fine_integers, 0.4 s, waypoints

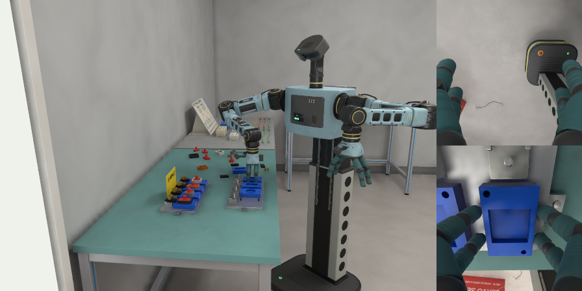R 331 -146 34, 0 0 -100, -72 -70 0, 59, tips 19 -37 130, 19 38 131, -19 38 131, -19 -37 131. L 373 400 199, 0 0 -100, 0 -100 0, 112, tips 19 66 131, 19 -66 131, -19 -66 131, -19 66 131. Base. Camera 1418 1036 621, -58 -78 -25, -80 60 -3
33144,-14552,3444,28916,-12183,-11,5881,1870,-3709,13025,1857,3793,13094,-1857,3801,13104,-1857,-3680,13058,37273,39984,19876,31411,22,-33,11170,1857,6610,13105,1857,-6608,13104,-1857,-6608,13104,-1857,6611,13103,0,0,0

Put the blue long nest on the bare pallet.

33156,-14658,4703,28915,-12184,-13,6461,1870,-4114,13113,1857,4105,13091,-1857,4114,13100,-1857,-4097,13054,37276,39978,19881,31409,22,-41,11170,1857,6610,13104,1857,-6608,13104,-1857,-6608,13104,-1857,6614,13101,-18,-4,1
